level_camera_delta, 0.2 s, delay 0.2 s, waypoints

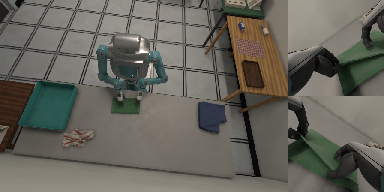R -136 1345 508, 22 97 5, -9 7 -99, 51, tips 15 14 124, 21 80 126, 4 80 125. L 8 1327 494, -18 97 -16, 5 17 98, 1, tips 16 -41 122, 21 -57 125, 4 -57 124. Base. Camera 2195, 6 92 38, 100 -6 0

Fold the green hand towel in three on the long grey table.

R504505500492498498501t500500500i500499500m500500500 L500501500500503502499t501490496i500507497m500502499 B500500500
